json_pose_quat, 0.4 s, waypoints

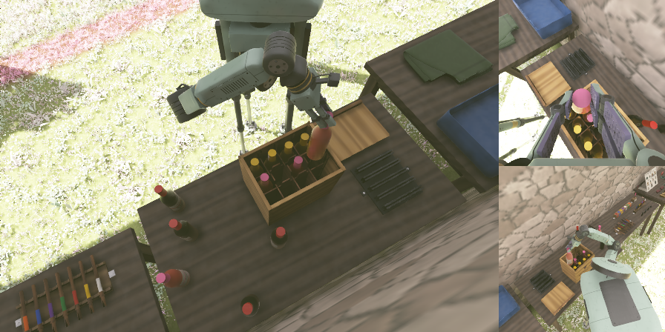R 525 219 1212, 4 56 -83, 100 -7 0, 29. Base. Camera 960 98 1860, -38 -10 -92, -12 99 -6
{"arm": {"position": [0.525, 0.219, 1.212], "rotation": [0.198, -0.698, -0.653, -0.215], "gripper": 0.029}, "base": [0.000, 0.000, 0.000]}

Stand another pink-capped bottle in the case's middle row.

{"arm": {"position": [0.521, 0.221, 1.068], "rotation": [0.199, -0.698, -0.656, -0.208], "gripper": 0.000}}
